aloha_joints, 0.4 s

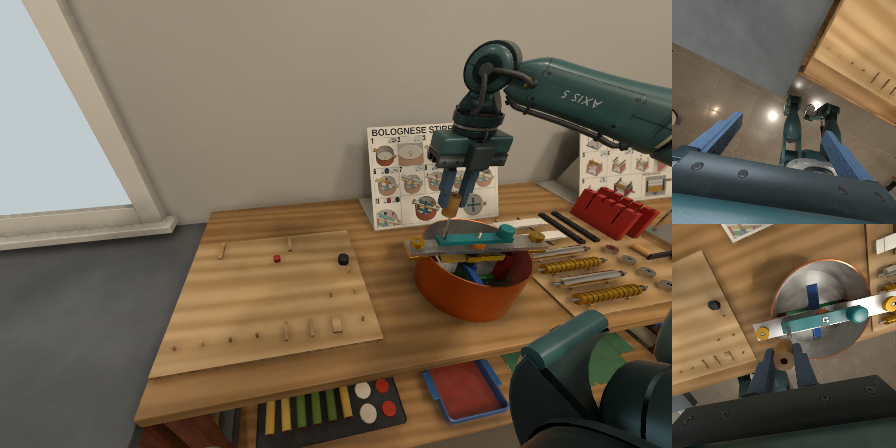R joints 131 74 -114 104 -75 103 49, 396 -398 236, -1 0 -100, -34 -94 0, 24. L joints 130 64 -89 125 -53 109 -113, 291 248 310, 0 0 -100, 0 -100 0, 110. Torso joints 336. Base. Head -24 36. Camera 109 -35 479, 74 -33 -59, -41 -91 0
[2.273, 1.122, -1.560, 2.178, -0.928, 1.901, -1.973, 1.00, 2.286, 1.291, -1.985, 1.808, -1.317, 1.801, 0.852, 0.22, 0.336, 0.000, 0.000, 0.000, -0.419, 0.630]

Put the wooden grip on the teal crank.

[2.273, 1.122, -1.560, 2.178, -0.928, 1.901, -1.973, 1.00, 2.266, 1.308, -1.991, 1.784, -1.342, 1.789, 0.811, 0.13, 0.336, 0.000, 0.000, 0.000, -0.421, 0.630]
